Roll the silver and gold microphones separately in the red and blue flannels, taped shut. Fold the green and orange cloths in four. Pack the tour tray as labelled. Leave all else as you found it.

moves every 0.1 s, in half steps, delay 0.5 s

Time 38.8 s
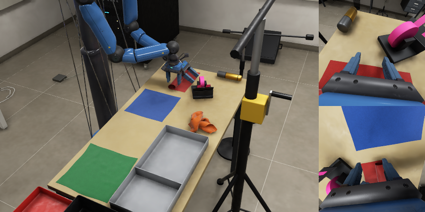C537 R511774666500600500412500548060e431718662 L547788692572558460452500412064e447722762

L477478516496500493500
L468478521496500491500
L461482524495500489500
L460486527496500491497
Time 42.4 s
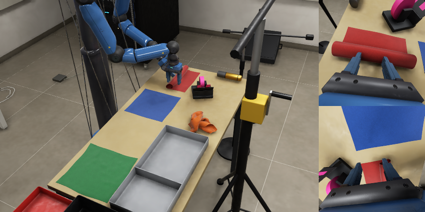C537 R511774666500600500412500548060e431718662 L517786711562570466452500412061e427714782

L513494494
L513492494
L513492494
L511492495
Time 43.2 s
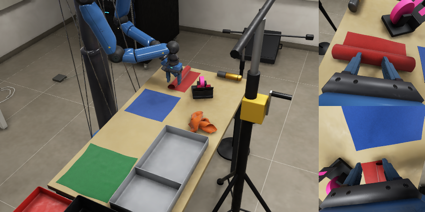C537 R511774666500600500412500548060e431718662 L522784708562570466452500412060e429716779

L513494494496500491500
L513496494494500487500
L513496494494500487500
L513496494494500487500
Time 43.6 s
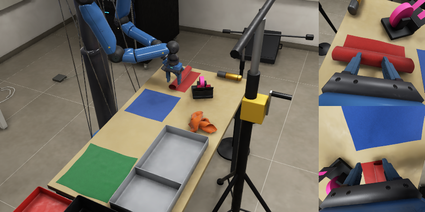C537 R511774666500600500412500548060e431718662 L524783706562570466452500412060e430716777

L513498494494500487500
L514498493494500487500
L513498494495500489500
L507498496496500493500
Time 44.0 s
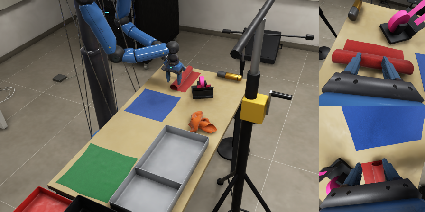C537 R511774666500600500412500548060e431718662 L527781705567564463452500412060e431717776

hold
hold
hold
L505502497498500496500
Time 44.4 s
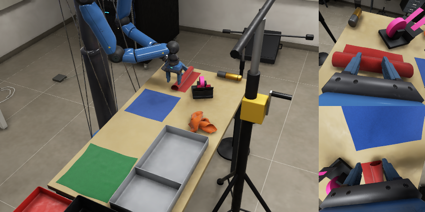C537 R511774666500600500412500548060e431718662 L530781703573556460452500412060e432717776

L511504495496500493500
L509504496496500493500
L505504497496500493500
L504504500496500493500
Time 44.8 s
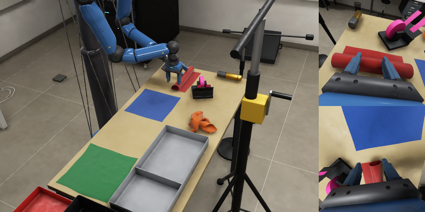C537 R511774666500600500412500548060e431718662 L531781703574554460452500412060e432717775

L504504498496500493500
hold
hold
hold
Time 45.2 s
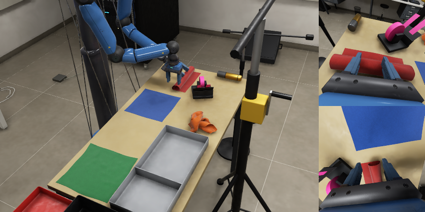C537 R511774666500600500412500548060e431718662 L532781702576550458452500412060e433718774

L504504500501500497500
L507504496497500495500
L507504496496498493500
L508502498496498493500
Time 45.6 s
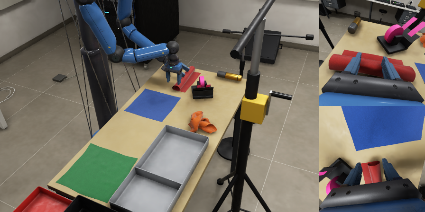C537 R511774666500600500412500548060e431718662 L533781702578545457452500412060e434718774

L507502496496500493500
L507502496496500493500
L509502496497500495500
L513502494
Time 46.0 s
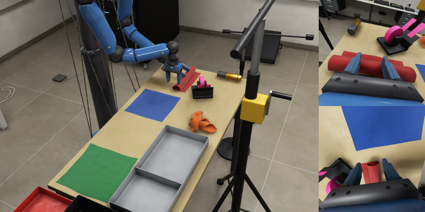C537 R511774666500600500412500548060e431718662 L534781701580542456452500412060e434718773

L514504493
L514504493
L512502492
L512502492
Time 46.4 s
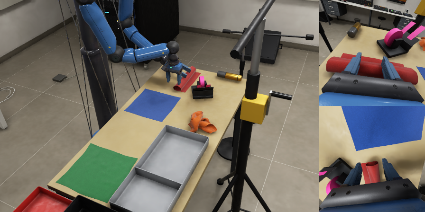C537 R511774666500600500412500548060e431718662 L536781700582536455452500412060e436719772

L513502494
L514502493
L514502493
L513502494
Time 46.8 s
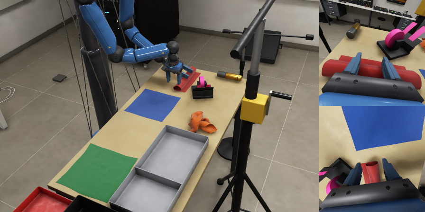C537 R511774666500600500412500548060e431718662 L539782699582535455452500412060e438720769

L513502494
L514502493
L513502494
L512502492
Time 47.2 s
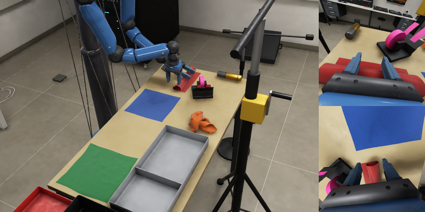C537 R511774666500600500412500548060e431718662 L542783697582535455452500412060e441721767

L512502492
L514502493
L513504494
L513502494
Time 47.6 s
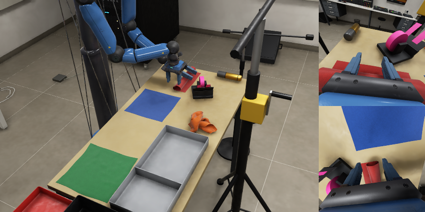C537 R511774666500600500412500548060e431718662 L545783695582535455452500412060e443721765

hold
L502500499
hold
hold
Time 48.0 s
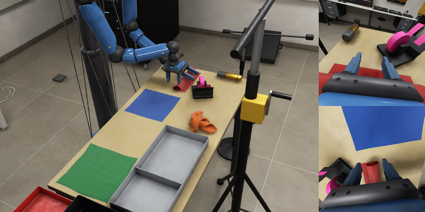C537 R511774666500600500412500548060e431718662 L548784694582535455452500412060e446722763

L497490504501500502500
L494480505
L487476506502500504500
L486474507
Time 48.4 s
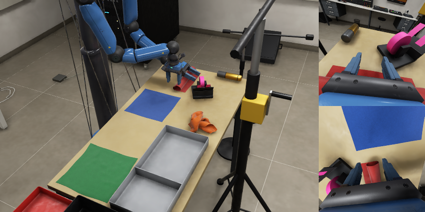C537 R511774666500600500412500548060e431718662 L549784693582535455452500412060e447722762

L479476513504500504500
L471480519506500508500
L459486525505502511500
L449488532506502513500
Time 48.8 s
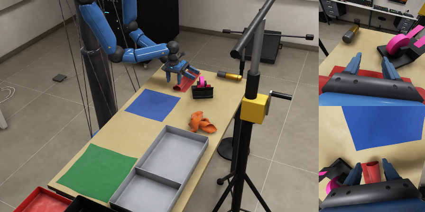C537 R511774666500600500412500548060e431718662 L548782694582537456452500412060e445722763

L443492538508500516500
L438494538508500516500
R503500505499500498500 L440498537507500514500
R505500511498500496497 L442504536509500513500
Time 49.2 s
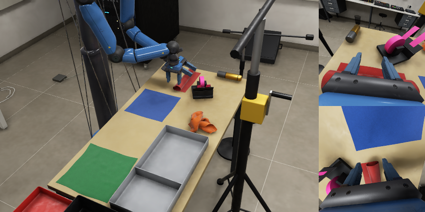C537 R511774666500600500412500548060e431718662 L543777697580542457452500412060e440720768

R513502525496500493500 L440508537509500513500
R520504539495500489500 L437512539507500514500
R526504552493500486500 L437514540507500514500
R529504562492500484500 L441516539507500514500
